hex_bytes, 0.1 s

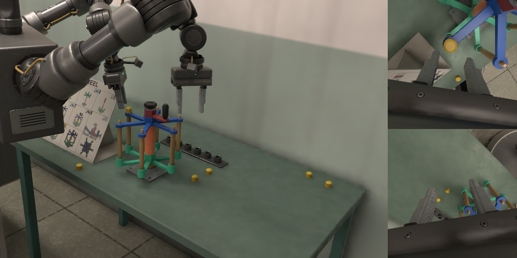R 15 433 1134, 2 100 -9, -97 0 -23, 54. L -226 525 1395, 19 98 -1, -2 0 -100, 42. Base. Camera 766, 2 40 92, 100 -6 0

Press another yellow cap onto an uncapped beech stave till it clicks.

8008008008008008008276F885787B8327A774E9F1800800800
